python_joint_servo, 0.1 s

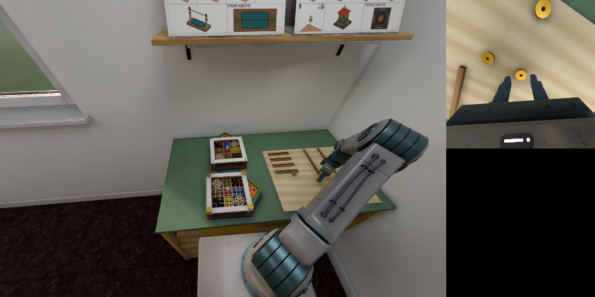R joints 58 52 14 87 -16 42 -70, 445 -435 55, 1 0 -100, -54 84 0, 38. Torso joints 560. Base. Camera 4 144 773, 69 -5 -72, -7 -100 0
arm.servo_j([1.004, 0.915, 0.236, 1.524, -0.272, 0.729, -1.229])
arm.gripper.move(0.038)
torso.move(0.560)
base.move(0.000, 0.000, 0.000)

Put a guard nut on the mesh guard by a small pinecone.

arm.servo_j([1.001, 0.920, 0.233, 1.526, -0.274, 0.721, -1.226])
